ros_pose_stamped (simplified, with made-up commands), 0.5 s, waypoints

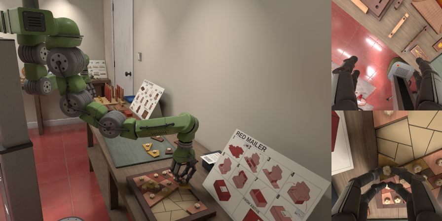R 383 -573 64, 0 1 -100, -94 34 1, 16, tips 18 -15 147, 18 17 146, -18 9 144, -18 -9 144. L 459 461 210, 0 0 -100, 34 -94 0, 126, tips 18 74 147, 18 -74 147, -18 -74 147, -18 74 147. Base. Camera -284 -1114 640, 68 67 -30, 71 -70 4
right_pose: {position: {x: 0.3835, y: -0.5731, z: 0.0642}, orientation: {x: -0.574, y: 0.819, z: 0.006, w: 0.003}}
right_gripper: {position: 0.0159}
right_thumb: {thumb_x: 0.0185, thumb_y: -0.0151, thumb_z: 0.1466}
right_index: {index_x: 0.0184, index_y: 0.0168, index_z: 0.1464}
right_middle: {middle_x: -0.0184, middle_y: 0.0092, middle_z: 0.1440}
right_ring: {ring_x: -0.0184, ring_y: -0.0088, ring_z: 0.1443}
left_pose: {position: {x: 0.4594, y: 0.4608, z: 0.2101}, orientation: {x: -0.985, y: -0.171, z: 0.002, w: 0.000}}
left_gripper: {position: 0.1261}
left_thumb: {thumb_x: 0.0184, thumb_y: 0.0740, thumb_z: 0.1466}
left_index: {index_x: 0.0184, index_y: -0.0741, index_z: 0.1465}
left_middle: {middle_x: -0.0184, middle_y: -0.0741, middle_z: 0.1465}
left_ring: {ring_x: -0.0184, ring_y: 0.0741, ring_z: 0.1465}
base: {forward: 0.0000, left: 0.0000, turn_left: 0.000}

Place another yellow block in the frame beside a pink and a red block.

right_pose: {position: {x: 0.3852, y: -0.5786, z: 0.0618}, orientation: {x: -0.590, y: 0.807, z: 0.000, w: -0.001}}
right_gripper: {position: 0.0010}
right_thumb: {thumb_x: 0.0185, thumb_y: -0.0103, thumb_z: 0.1441}
right_index: {index_x: 0.0184, index_y: 0.0090, index_z: 0.1438}
right_middle: {middle_x: -0.0184, middle_y: 0.0091, middle_z: 0.1440}
right_ring: {ring_x: -0.0184, ring_y: -0.0094, ring_z: 0.1435}
left_pose: {position: {x: 0.4592, y: 0.4615, z: 0.2099}, orientation: {x: -0.985, y: -0.171, z: 0.002, w: 0.000}}
base: {forward: -0.0001, left: -0.0001, turn_left: 0.000}
